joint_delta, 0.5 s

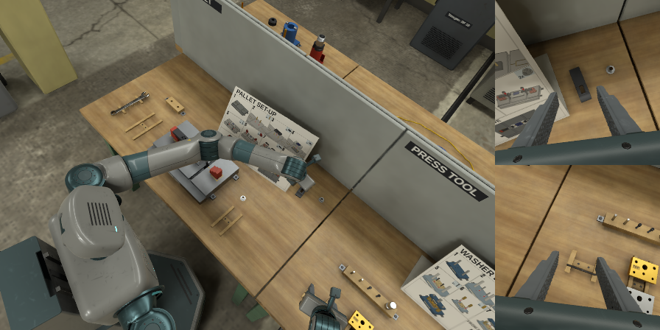R joints 86 83 -74 124 -93 69 17, 554 -414 180, 48 22 -85, 42 -91 0, 62. L joints 79 2 -65 73 -136 99 64, 785 -39 143, 47 5 -88, 11 -99 0, 64. Torso joints 683. Base. Camera 185 -336 1239, 35 37 -86, 83 -54 10

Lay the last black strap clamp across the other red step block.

R500500500501500500501500 L518417483281447438546500 B500500500
